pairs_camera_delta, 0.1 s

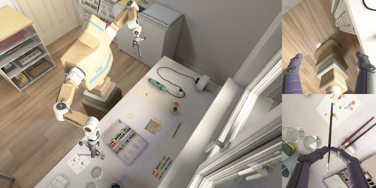R -325 417 1263, -11 79 60, -7 -61 79, 2, tips 0 -9 146, 0 9 146. L -39 -406 1736, -3 55 84, 45 75 -48, 126, tips 0 75 146, 0 -74 147. Base. Camera 1406, 2 -55 -84

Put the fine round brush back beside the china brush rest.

R: position x=+1 y=-15 z=+19 rotation rx=+3.0 ry=+8.4 rz=+4.1 grip=-2 thumb thumb_x=+0 thumb_y=+6 thumb_z=-3 index index_x=+0 index_y=-8 index_z=-3 | L: position x=+0 y=+0 z=+0 | base forward=+0 left=+0 turn_left=+0.0
